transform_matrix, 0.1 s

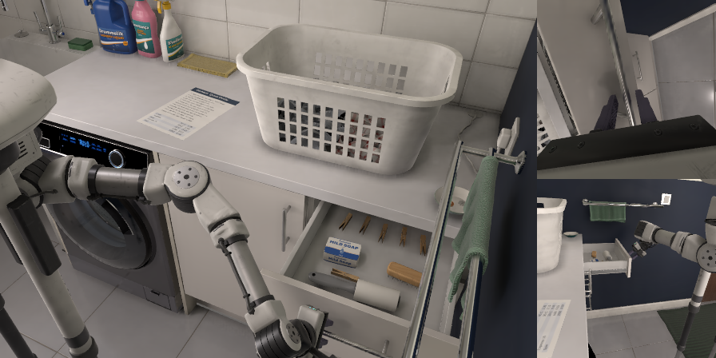R 346 -669 36, 69 -20 -69, -71 -1 -71, 32. Camera -216 -797 906, 71 34 -62, 42 -91 0
matrix: -0.138 -0.708 0.693 0.346 -0.980 -0.005 -0.201 -0.669 0.146 -0.706 -0.693 0.036; gripper: 0.032

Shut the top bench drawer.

matrix: -0.139 -0.708 0.692 0.346 -0.979 -0.005 -0.202 -0.669 0.147 -0.706 -0.693 0.036; gripper: 0.000
